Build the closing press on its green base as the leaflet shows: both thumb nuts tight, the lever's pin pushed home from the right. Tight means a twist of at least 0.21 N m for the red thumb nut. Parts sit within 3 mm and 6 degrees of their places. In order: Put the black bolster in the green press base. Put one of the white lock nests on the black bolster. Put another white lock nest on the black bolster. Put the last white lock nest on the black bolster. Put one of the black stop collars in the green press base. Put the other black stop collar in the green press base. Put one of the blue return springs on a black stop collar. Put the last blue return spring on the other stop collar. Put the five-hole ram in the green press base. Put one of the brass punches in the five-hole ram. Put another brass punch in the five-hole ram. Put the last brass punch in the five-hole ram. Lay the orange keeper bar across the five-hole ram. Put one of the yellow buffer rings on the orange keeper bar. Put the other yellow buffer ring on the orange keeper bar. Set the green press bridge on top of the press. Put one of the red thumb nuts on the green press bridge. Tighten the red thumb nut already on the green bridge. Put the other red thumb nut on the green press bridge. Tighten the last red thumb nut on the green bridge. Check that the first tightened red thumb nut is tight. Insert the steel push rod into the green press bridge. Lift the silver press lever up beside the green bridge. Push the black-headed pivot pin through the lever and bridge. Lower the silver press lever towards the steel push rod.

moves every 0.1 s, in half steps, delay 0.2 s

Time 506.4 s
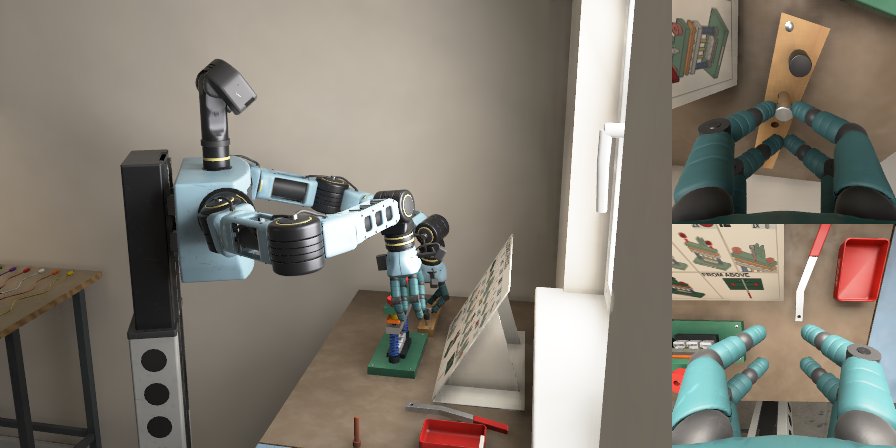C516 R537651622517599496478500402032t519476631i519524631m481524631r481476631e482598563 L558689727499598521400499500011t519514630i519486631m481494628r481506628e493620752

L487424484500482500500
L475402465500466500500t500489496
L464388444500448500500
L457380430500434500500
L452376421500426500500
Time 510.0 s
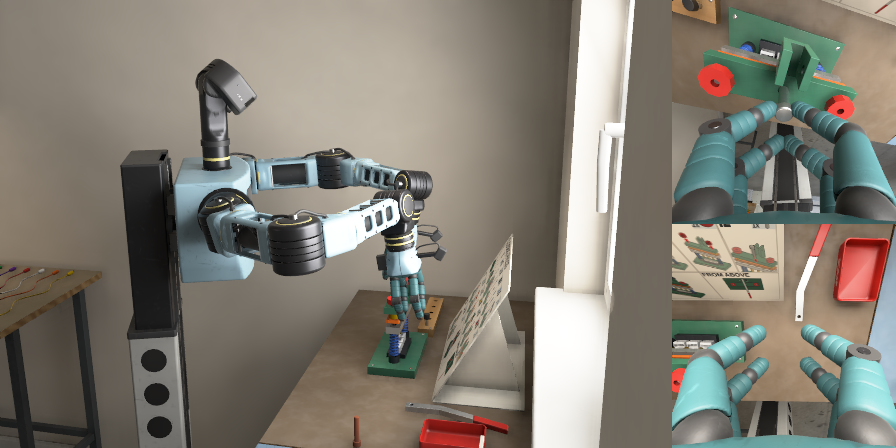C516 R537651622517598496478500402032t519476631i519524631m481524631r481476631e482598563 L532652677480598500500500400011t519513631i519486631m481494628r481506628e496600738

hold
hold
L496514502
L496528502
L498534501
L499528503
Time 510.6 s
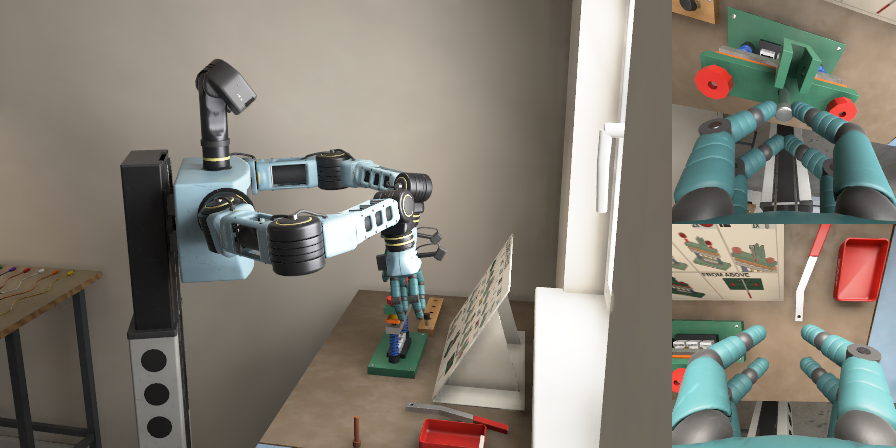C516 R537651622517598496478500402032t519476631i519524631m481524631r481476631e482598563 L532654677480598500500500400011t519513631i519486631m481494628r481506628e497601738

hold
L496508502
L496502502
hold
hold
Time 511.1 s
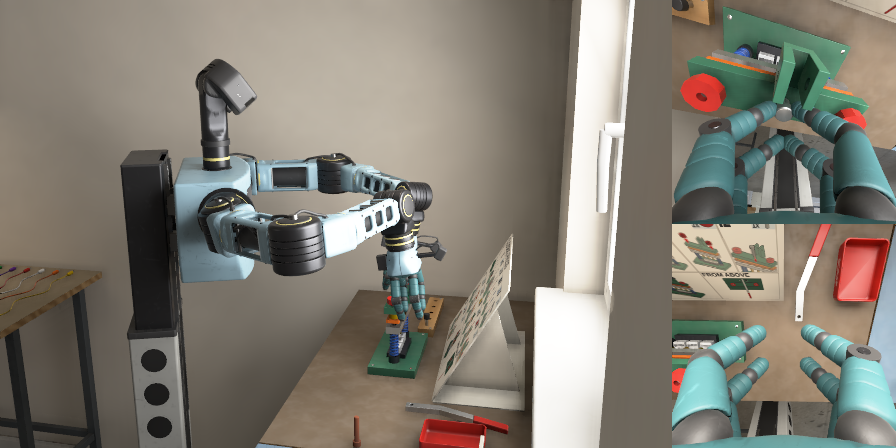C516 R537651622517598496478500402032t519476631i519524631m481524631r481476631e482598563 L532658677480598500500500400011t519513631i519486631m481494628r481506628e497603738

Ri500499500m500499500r500501500 Lt500493497i500512495m500506497r500494497
Rt500504499i500493498m500494499r500506499 Lt500498499i500504499m500502499r500498499
Rt500499500i500499500m500499500r500500501 Lt500501500i500499500m500499500r500501500
Rt500503500i500495499m500495499r500505499 Lt500503500i500497500m500497500r500503500
Rt500499501i500503501m500502501r500498501 Lt500505500i500495500m500495500r500505500
Rr500499500 Lt500506500i500494500m500490501r500510501
Lt500504500i500496500m500490502r500510502
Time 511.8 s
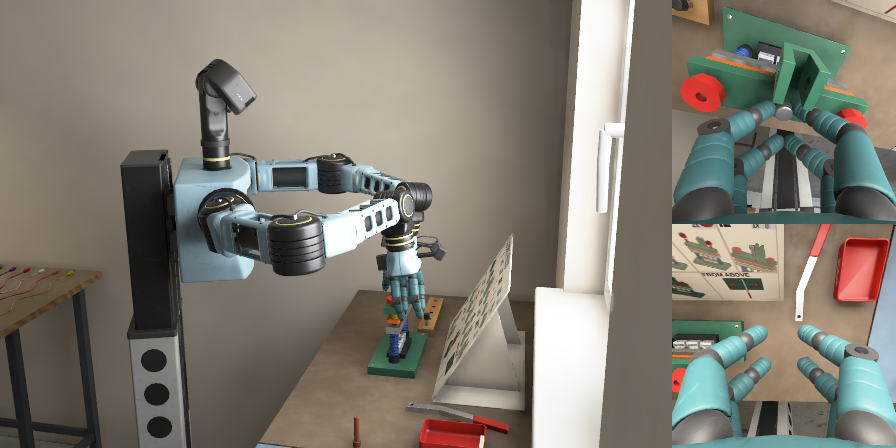C516 R537651622517598496478500402026t519478631i519520631m481521631r481479631e482598563 L532658677480598500500500400016t519516631i519484631m481492628r481508628e497603739

Rm500501500 Li500498500m500491502r500509502
R498502501r500499500
R500520496501500502500
R501544488501500506500 Lr500502501
R503576480503502510500
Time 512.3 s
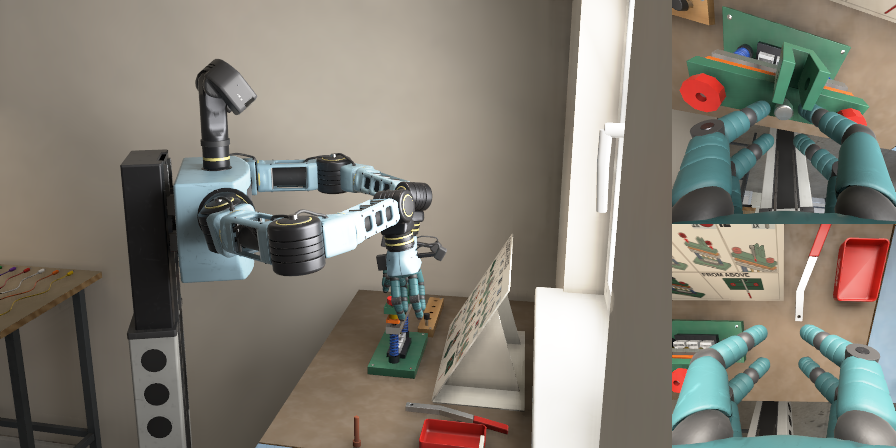C516 R537651622517598496478500402030t519477631i519523631m481523631r481477631e482598563 L532658677480598500500500400025t519521631i519479631m481481630r481518630e497603739

R506602472502502512500 L497494504
R509622469503502514500 L499474507499498498500
R509630466505502513500 L502448517500494496500
R508626467505504513500 L514432549502480486500
R505612470504502512500 L530432584502466474500
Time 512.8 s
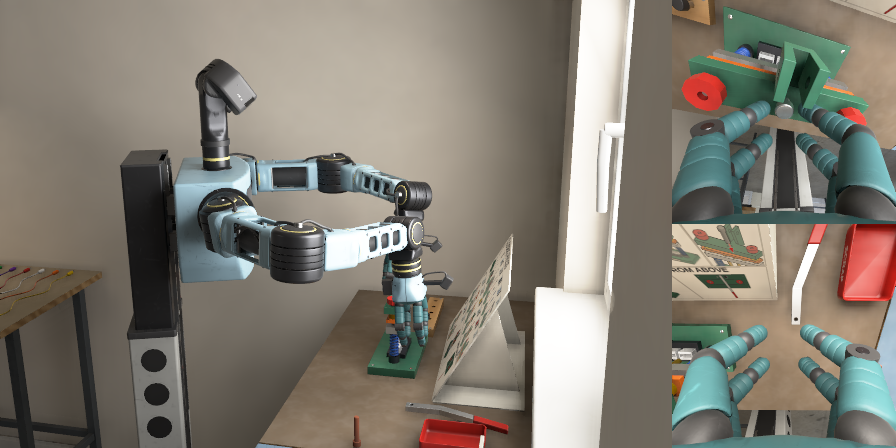C516 R539667618510600497478499403030t519477631i519523631m481523631r481477631e482602563 L532657677480598500500500400025t519521631i519479631m481480631r481520631e497602739

R503590476503502510500e514518511 L560458604505454466500
R501564484 L588486605508450462500
R500538491 L604510593510452463500
L604522579512456467500
R498506496500500500500 L588522562510464472500
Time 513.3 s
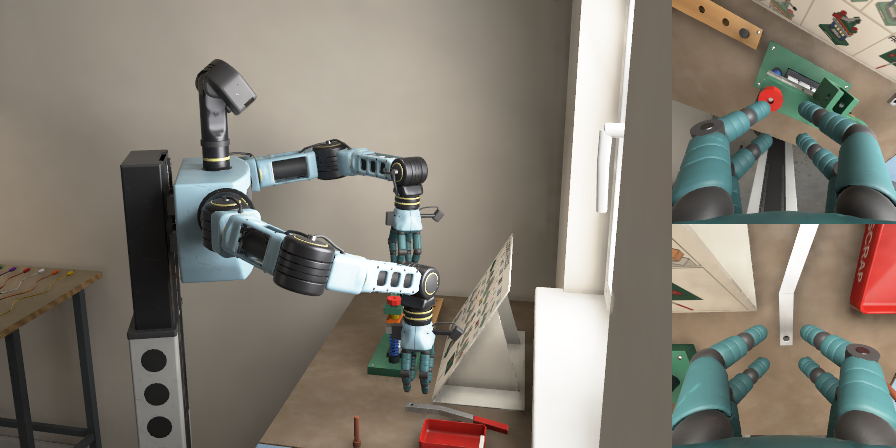C516 R540688612501600500476500403030t519477631i519523631m481523631r481477631e485607565 L541647692497600499523500403025t519521631i519479631m481480631r481521631e494596752

L565518547510474479500
L538510530506484486500
L517506516
L505502506
hold
